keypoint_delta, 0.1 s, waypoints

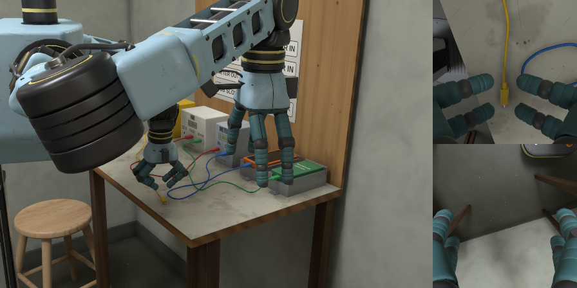R 66 237 642, 0 100 0, -29 0 96, 112, tips 19 -66 131, 19 66 131, -19 66 131, -19 -66 131. L -133 491 1103, -2 100 5, 92 0 40, 20, tips 19 18 109, 19 -18 109, -19 -19 109, -19 19 109. Base. Camera 520, 1 32 95, 100 -2 0

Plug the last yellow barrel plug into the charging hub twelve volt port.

R499500501501499499501499499 L500520500494500498506500502t500498499i500503498m500504498r500496498 B500500500
